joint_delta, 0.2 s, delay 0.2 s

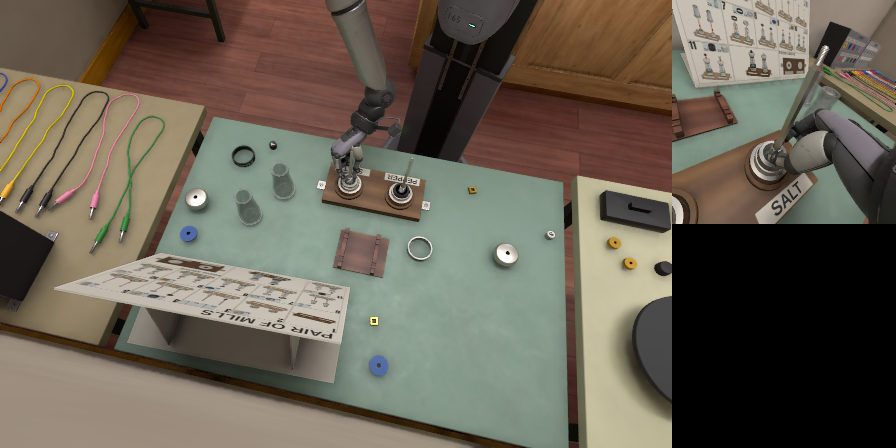R joints 118 15 26 120 31 55 6, 500 -60 71, 32 38 -87, 77 -64 1, 3, tips 13 28 104, 14 50 105, 6 37 54, -8 31 51. Torso joints 809. Base. Camera 943 168 897, -35 -21 -91, -54 84 2

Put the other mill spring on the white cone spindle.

R500500500500500500500504t500497500i499503500m500500500r500501500 B500500500
